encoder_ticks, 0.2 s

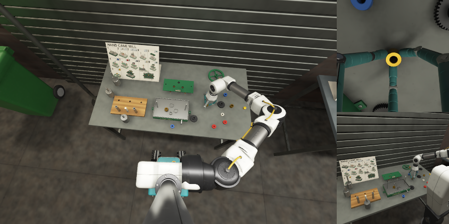R joints 79 51 -107 79 -93 64 4, 542 -304 22, 0 0 -100, -90 -44 0, 22, tips 0 -17 199, 16 9 200, -15 9 199. Torso joints 466. Base. Camera 35 -8 1145, 36 2 -93, 3 -100 -1
2947,2632,833,2947,991,2774,2089,22,0,-17,199,16,9,200,-15,9,199,466,0,0,2048

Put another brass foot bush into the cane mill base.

2995,2649,827,2985,1004,2810,2079,7,0,-4,194,-3,-1,193,3,-2,192,466,0,0,2048
